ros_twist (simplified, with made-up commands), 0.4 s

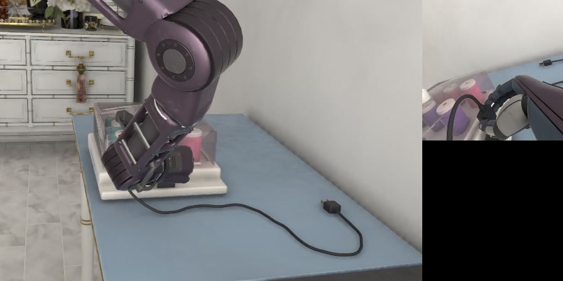R 387 -233 76, 68 62 -40, 69 -72 5, 19, tips 13 22 104, 20 54 105, 5 54 105, -9 35 47, -18 35 43. Base. Camera -449 -709 418, 87 40 -30, 44 -90 7

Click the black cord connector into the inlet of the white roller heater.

twist: {linear: {x: 0.003, y: 0.002, z: -0.005}, angular: {x: 0.04, y: 0.05, z: -0.02}}
gripper: {position: 0.004}
thumb: {thumb_x: 0.000, thumb_y: 0.000, thumb_z: 0.000}
index: {index_x: 0.000, index_y: 0.000, index_z: 0.000}
middle: {middle_x: 0.000, middle_y: 0.000, middle_z: 0.000}
ring: {ring_x: 0.000, ring_y: 0.000, ring_z: 0.000}
little: {little_x: 0.000, little_y: 0.000, little_z: 0.000}
cmd_vel: {linear: {x: 0.000, y: 0.000}, angular: {z: 0.000}}
